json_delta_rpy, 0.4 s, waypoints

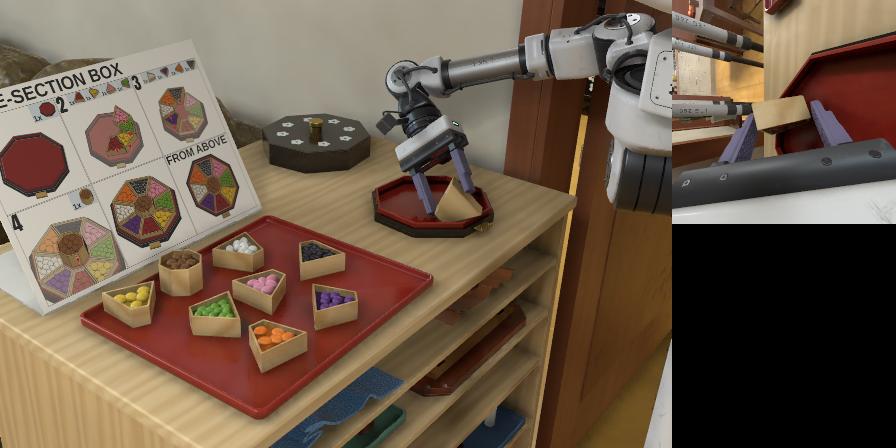R 601 -119 48, -70 38 -60, 70 25 -66, 66. Base. Camera -80 922 630, 59 -66 -46, -74 -67 1

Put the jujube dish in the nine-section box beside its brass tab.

{"arm": {"position": {"x": 0.4, "y": 1.2, "z": -0.5}, "rotation": {"roll": 3.7, "pitch": 2.3, "yaw": 5.3}}, "base": {"forward": -0.2, "left": 0.1, "turn_left": 0.0}}
